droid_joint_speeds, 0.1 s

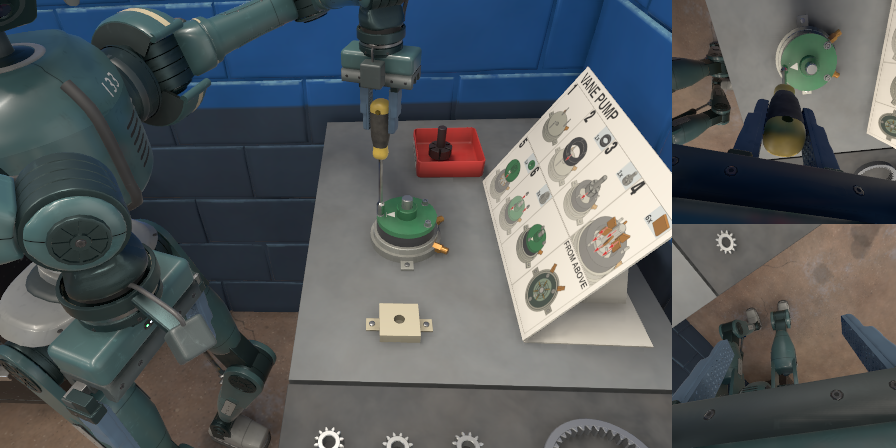R joints -28 138 38 121 -53 70 -128, 365 -210 245, 0 0 -100, 0 -100 0, 110. L joints 105 62 -86 108 103 -104 -45, 415 291 257, 0 -1 -100, 100 -4 0, 32. Torso joints 428. Base. Camera 618 -360 636, -31 69 -66, 93 37 -6

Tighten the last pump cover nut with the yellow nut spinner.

[0.00, 0.00, 0.00, 0.00, 0.00, 0.00, 0.00, 0.00, 0.00, 0.00, 0.00, 0.01, 0.00, 0.00, 0.09, 1.00, 0.000, 0.000, 0.000, 0.00]
